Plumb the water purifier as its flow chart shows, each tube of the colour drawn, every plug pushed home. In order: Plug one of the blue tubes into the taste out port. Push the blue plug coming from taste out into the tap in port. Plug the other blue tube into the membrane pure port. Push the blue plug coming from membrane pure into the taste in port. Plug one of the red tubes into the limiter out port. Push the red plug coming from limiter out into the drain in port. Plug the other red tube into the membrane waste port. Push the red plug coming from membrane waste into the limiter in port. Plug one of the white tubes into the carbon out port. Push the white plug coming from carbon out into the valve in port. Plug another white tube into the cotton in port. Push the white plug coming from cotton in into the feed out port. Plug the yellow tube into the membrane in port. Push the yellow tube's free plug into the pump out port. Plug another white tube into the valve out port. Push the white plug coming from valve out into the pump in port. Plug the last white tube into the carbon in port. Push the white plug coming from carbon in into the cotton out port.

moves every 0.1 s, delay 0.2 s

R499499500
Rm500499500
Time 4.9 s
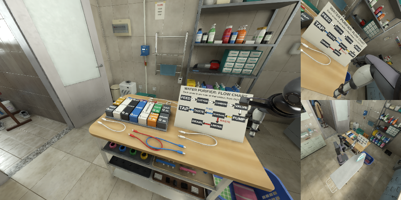C531 R589564314500600500557500582081t513490603i518589604m503590605r489590602e580526219 E535531

Ri498500500m500484499r500491501
Ri496500500m500463488r500464495
Ri496500500m501454468r502447472
Rm502466464r502458456
Rm501486474r502483465
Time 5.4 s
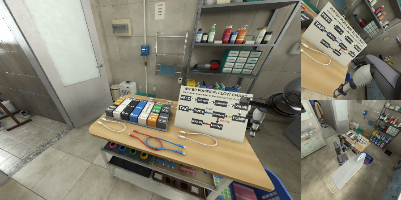C531 R589564314500600500557500582072t513490603i515589604m503560598r489563601e580526219 E535531

Rm501496489r501497483
Rm500499494r500499494
Rr500500495
B500502501
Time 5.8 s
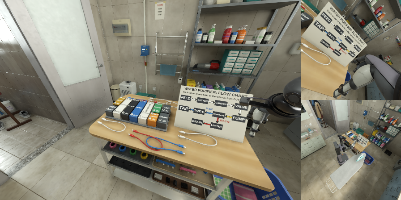C531 R589564314500600500557500582060t513489603i513588604m505537566r492533559e580526219 E535531

B501508502
B502516505
B502524508
B503532510
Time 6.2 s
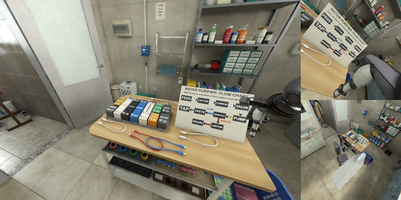C531 R589564315499600500557500582060t513489603i513588604m505536563r492534555e580526219 E534531

B504540512
B504547514
B504553517
B505559519
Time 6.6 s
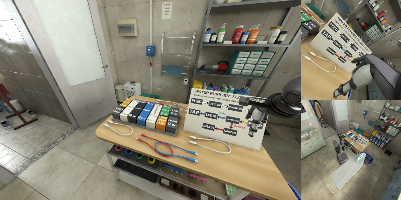C531 R589564315500600500557500582060t513489603i513588604m505536563r492534555e581526218 E534531

B505564520
B505568521
B506571522
B506573523
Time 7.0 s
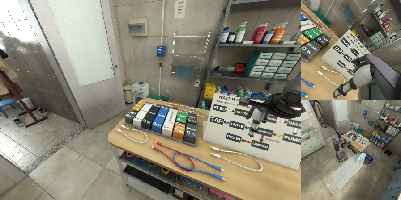C531 R589564315500600500557500582060t513489603i513588604m505536563r492534555e582526217 E534531

B506575524
B506576524
B506575524
B506574523
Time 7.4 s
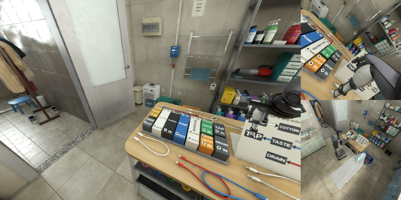C531 R589564314500600500557500582060t513489603i513588604m505536563r492534555e583526216 E534531

B506572523
B506569522
B505564521
B505560519
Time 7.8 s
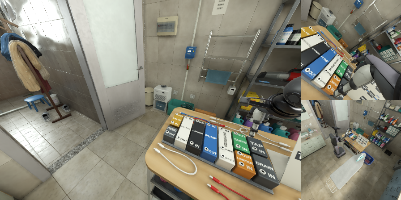C531 R590564314500600500557500582060t513489603i513588604m505536563r492534555e583526216 E535531

B504554517
B504548515
B504541513
B503534510
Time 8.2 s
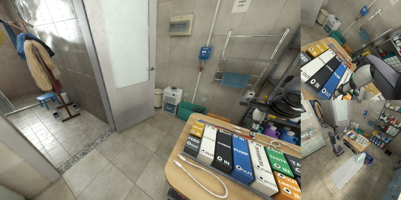C531 R590564314500600500557500582060t513489603i513588604m505536563r492534555e582526217 E535531

B502526508
B502518506
B501510503
B500504499
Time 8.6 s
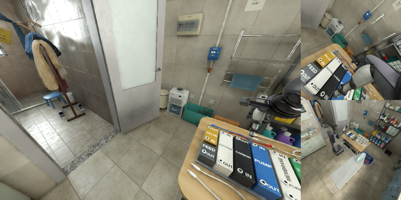C531 R590564314500600500557500582060t513489603i513588604m505536563r492534555e581526218 E535531

B500504494
B500508487
B500513480
B501518472
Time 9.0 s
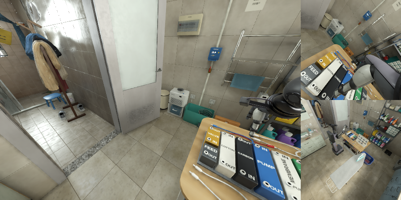C531 R589564314499600500557500582060t513489603i513588604m505536563r492534555e580526220 E535531

B501523465
B501527459
B501531453
B502535446
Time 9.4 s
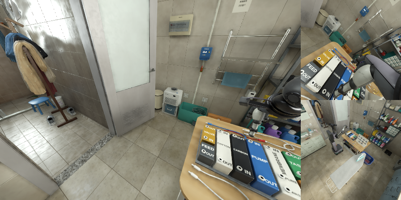C531 R589564314500600500557500582060t513489603i513588604m505536563r492534555e581526220 E535531

B502538440
B502542435
B503545431
B503548426
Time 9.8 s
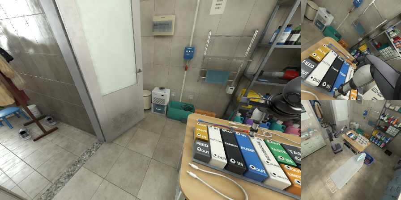C531 R589564314500600500557500582060t513489603i513588604m505536563r492534555e582526220 E535531

B504550422
B504552418
B504554416
R499500501 B504556414
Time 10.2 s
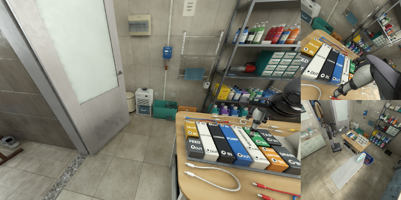C531 R589564314500600500557500582060t513489603i513588604m505536563r492534555e582526221 E535531

B505557412
B505557410
B505558410
B505558410
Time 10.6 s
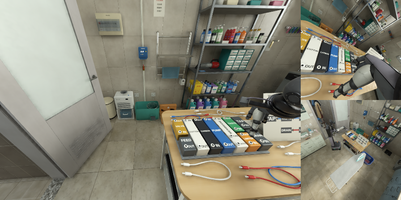C531 R589564314500600500557500582060t513489603i513588604m505536563r492534555e583526221 E535531

B505557411
B504556412
B504555414
B504554417
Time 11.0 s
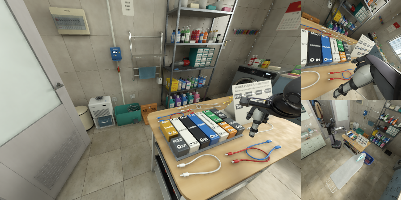C531 R590564314500600500557500582060t513489603i513588604m505536563r492534555e583526221 E535531

B504552420
B504549424
B503546427
B503544432
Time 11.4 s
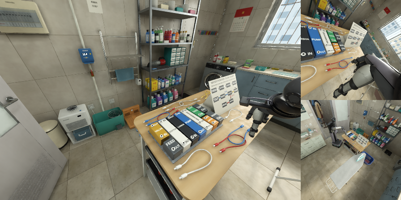C531 R590564314500600500557500582060t513489603i513588604m505536563r492534555e582526220 E535531

B502541437
B502537443
B501533448
B501529454
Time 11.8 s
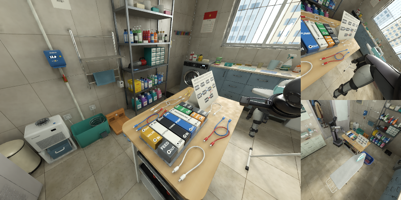C531 R590564314500600500557500582060t513489603i513588604m505536563r492534555e582526220 E535531

B501525461
B501521468
B501516475
B500512482
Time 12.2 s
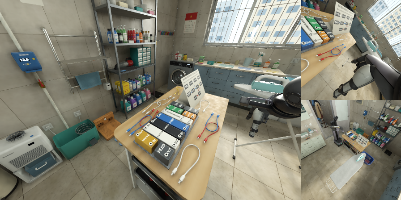C531 R590564314500600500557500582060t513489603i513588604m505536563r492534555e581526220 E535531

B500507489
B500504497
B502506508
B504515522
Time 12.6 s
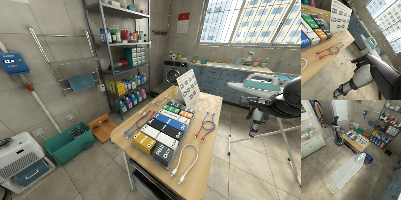C531 R590564314500600500557500582060t513489603i513588604m505536563r492534555e580526219 E535531

B507526536
B510535549
B512543561
B512549570
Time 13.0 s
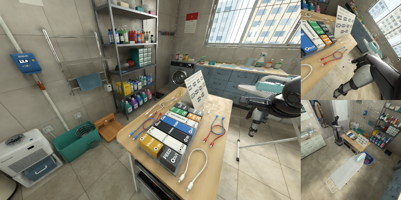C531 R589564315499600500557500583060t513489603i513588604m505536563r492534555e580526217 E534531

B513554575
B513556579
B513557580
B513555578
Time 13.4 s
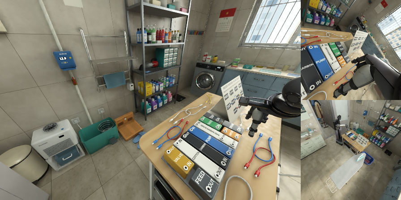C531 R589564315500600500557500582060t513489603i513588604m505536563r492534555e581526215 E534531

B513552573
B512546566
B510539556
B508531544
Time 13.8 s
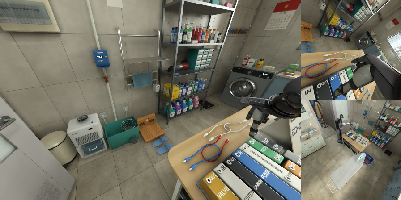C531 R589564314500600500557500582060t513489603i513588604m505536563r492534555e582526215 E535531

B506522530
B503511516
hold
hold
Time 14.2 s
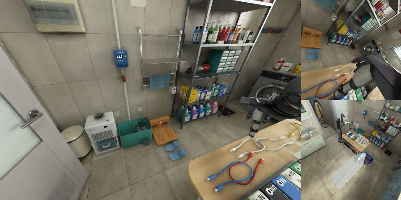C531 R590564314500600500557500582060t513489603i513588604m505536563r492534555e581525218 E535531

hold
hold
hold
hold
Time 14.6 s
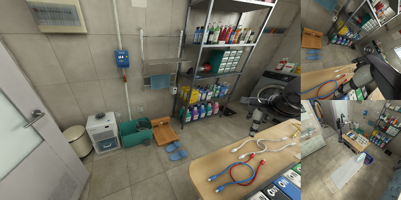C531 R589564314500600500557500582060t513489603i513588604m505536563r492534555e580526220 E534531

hold
E497501
E482505
E454512
E419521
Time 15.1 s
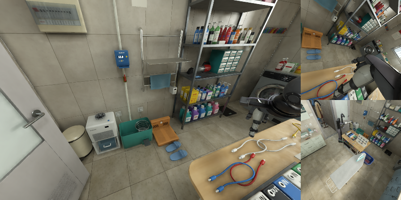C531 R589564315500600500556500583060t513489603i513588604m505536563r492534555e580526220 E534531

E386530
E363536
E351539
E354539
